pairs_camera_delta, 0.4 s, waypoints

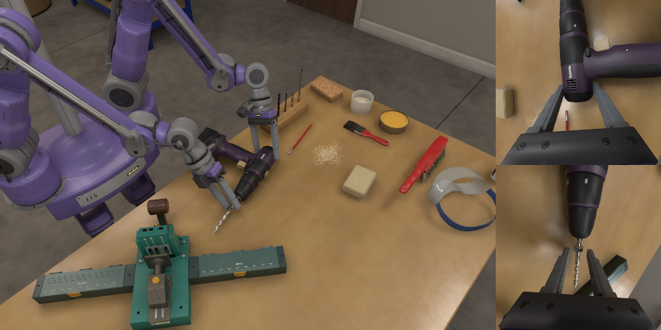R -47 107 1000, 46 75 47, 74 -3 -67, 34. L 59 -32 1124, 14 93 33, -81 -8 58, 56. Camera 847, -5 -67 -74

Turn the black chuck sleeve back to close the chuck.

R: position x=+2 y=-5 z=+3 rotation rx=+0.9 ry=+0.8 rz=-2.1 grip=+18 | L: position x=+0 y=+0 z=+0 rotation rx=+0.1 ry=-0.1 rz=+0.3 grip=-10
